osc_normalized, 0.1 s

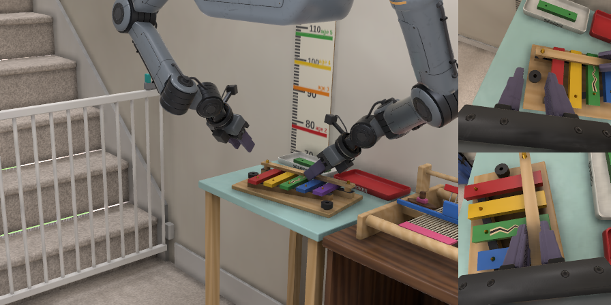R 328 150 55, -11 72 -69, 99 15 0, 19. L 214 302 123, 70 10 -71, 14 -99 0, 34. Base. Camera -933 -908 622, 64 71 -30, 74 -67 1

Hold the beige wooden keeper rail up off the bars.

[0.000, 0.000, 0.003, 0.000, 0.000, 0.000, 1.00, 0.003, -0.005, -0.003, 0.000, 0.000, 0.000, 0.28, 0.000, 0.000, 0.000]
